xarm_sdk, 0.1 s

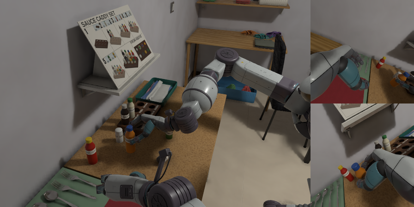R 856 117 116, 57 64 -52, 75 -66 0, 36, tips 21 29 153, 30 84 155, 6 86 154. L 750 377 185, 35 -66 -66, -88 -48 1, 64, tips 22 -15 153, 30 -100 155, 5 -100 154. Base. Camera 487 792 768, 30 -79 -53, -94 -35 0
right.set_servo_cartesian([855.6, 117.0, 115.6, 179.5, -58.8, 48.9])
right.set_gripper_position(254)
right.move_thumb(21.3, 29.0, 153.1)
right.move_index(30.1, 84.0, 154.6)
right.move_middle(6.1, 86.0, 154.4)
left.set_servo_cartesian([750.0, 376.8, 185.1, 179.0, -48.5, -60.9])
left.set_gripper_position(459)
left.move_thumb(21.6, -15.4, 153.0)
left.move_index(29.6, -100.2, 154.9)
left.move_middle(5.4, -99.9, 154.1)
base.move(0.0, 0.0, 0.0)

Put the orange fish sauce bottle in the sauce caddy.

right.set_servo_cartesian([857.0, 95.6, 133.3, 179.5, -58.7, 48.9])
right.set_gripper_position(151)
right.move_thumb(22.5, 43.1, 150.1)
right.move_index(29.8, 74.5, 152.5)
right.move_middle(6.2, 81.1, 153.1)
left.set_servo_cartesian([749.7, 376.4, 185.3, 179.0, -48.4, -60.9])
left.set_gripper_position(458)
left.move_thumb(21.7, -15.4, 153.1)
left.move_middle(5.4, -100.1, 154.1)
base.move(0.0, -0.1, 0.0)
